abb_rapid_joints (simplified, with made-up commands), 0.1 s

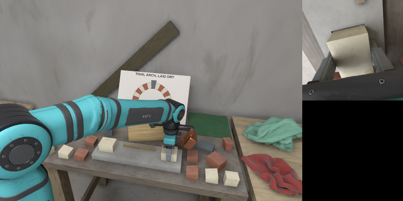R joints 47 -2 114 -1 68 58, 433 -407 52, -1 -1 -100, 97 -25 0, 56. Base. Camera -253 -265 696, 88 -7 -48, -7 -100 2
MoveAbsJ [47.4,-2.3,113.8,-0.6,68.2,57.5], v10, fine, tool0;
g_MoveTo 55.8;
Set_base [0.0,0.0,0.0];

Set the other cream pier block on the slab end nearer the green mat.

MoveAbsJ [47.6,-2.2,113.6,0.1,68.5,57.0], v30, fine, tool0;
g_MoveTo 46.8;
